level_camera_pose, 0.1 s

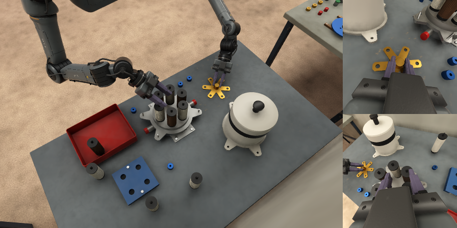R -30 774 494, 74 61 -27, -34 0 -94, 50. L 235 964 703, -25 57 -78, -95 0 31, 25. Base. Camera 994, -1 88 48, 100 1 0
R492694373574561473466500406050 L559741426475557422405500531025 B500500500

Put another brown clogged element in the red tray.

R491694378580557484480500402050 L559741426474558422405500531000
